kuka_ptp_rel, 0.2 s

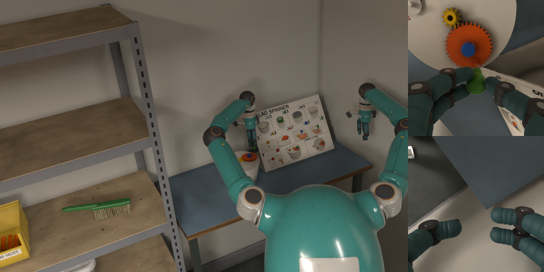R joints 141 63 -98 56 112 -98 25, 642 -292 171, 0 0 -100, 100 -6 0, 28, tips 0 -23 130, 12 23 131, -12 22 130. L joints 144 63 -98 67 -62 96 33, 614 224 182, 0 -6 -100, 100 0 0, 13, tips 0 18 145, 12 -11 146, -12 -14 147. Torso joints 320. Base. Camera -1072 187 1170, 87 14 -48, 10 -99 -11

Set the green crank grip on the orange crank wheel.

R: GRIP(28.6)
L: PTP_REL {A1 -1.24, A2 0.72, A3 -0.06, A4 1.52, A5 -0.51, A6 -1.53, A7 0.24}
L: GRIP(0.0)
